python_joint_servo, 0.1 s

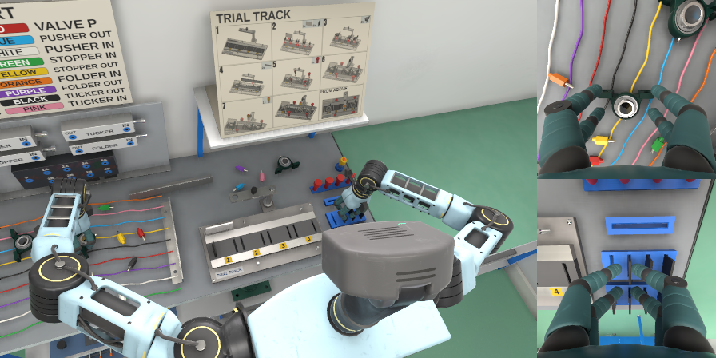R joints 38 72 -58 115 -111 79 -49, 393 -315 65, 0 1 -100, 0 -100 -1, 12, tips 19 -14 131, 19 14 131, -19 14 131, -19 -14 131. L joints 87 55 -117 62 -88 68 31, 506 495 56, -8 19 -98, 93 37 0, 64, tips 19 40 131, 19 -40 131, -19 -40 131, -19 40 131. Torso joints 792. Base. Camera -3 254 1107, 46 -29 -84, -30 -94 15
right.servo_j([0.659, 1.255, -1.020, 2.001, -1.937, 1.377, -0.861])
right.gripper.move(0.012)
right.move_thumb(0.019, -0.014, 0.131)
right.move_index(0.019, 0.014, 0.131)
right.move_middle(-0.019, 0.014, 0.131)
right.move_ring(-0.019, -0.014, 0.131)
left.servo_j([1.511, 0.960, -2.048, 1.085, -1.540, 1.190, 0.544])
left.gripper.move(0.064)
left.move_thumb(0.019, 0.040, 0.131)
left.move_index(0.019, -0.040, 0.131)
left.move_middle(-0.019, -0.040, 0.131)
left.move_ring(-0.019, 0.040, 0.131)
torso.move(0.792)
base.move(0.000, 0.000, 0.000)

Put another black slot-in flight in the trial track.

right.servo_j([0.656, 1.267, -1.018, 1.995, -1.933, 1.371, -0.875])
right.move_index(0.019, 0.013, 0.131)
